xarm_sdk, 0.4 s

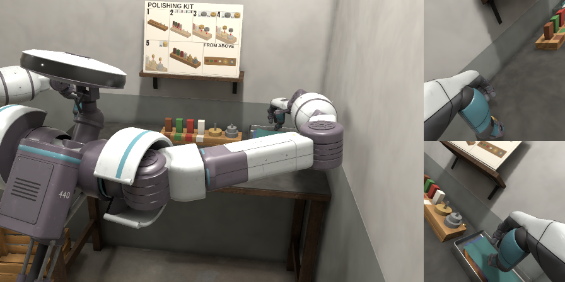R 972 -331 924, 32 20 -92, 72 58 38, 25, tips 21 35 153, 30 80 155, 5 81 154. L 732 484 883, -1 1 -100, -100 9 1, 66, tips 21 -14 153, 30 -101 155, 6 -101 154. Base. Camera -619 -655 1582, 84 33 -43, 37 -93 3
right.set_servo_cartesian([972.1, -331.1, 924.1, 157.7, 2.4, 128.1])
right.set_gripper_position(178)
right.move_thumb(21.3, 35.4, 153.2)
right.move_index(29.7, 80.4, 154.7)
right.move_middle(5.4, 81.0, 154.1)
left.set_servo_cartesian([732.4, 484.2, 882.8, 179.5, 0.7, -95.0])
left.set_gripper_position(475)
left.move_thumb(21.4, -14.3, 153.1)
left.move_index(30.2, -101.3, 154.8)
left.move_middle(5.8, -101.1, 154.2)
base.move(0.0, 0.0, 0.0)

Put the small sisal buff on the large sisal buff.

right.set_servo_cartesian([972.0, -331.2, 923.1, 157.7, 2.4, 128.1])
right.move_thumb(21.3, 35.5, 153.2)
right.move_middle(6.1, 81.7, 154.0)
left.set_servo_cartesian([733.2, 529.7, 857.2, 179.9, 0.4, -95.0])
left.set_gripper_position(474)
left.move_thumb(21.5, -14.4, 153.1)
left.move_index(30.1, -100.9, 154.0)
left.move_middle(6.1, -101.3, 154.0)
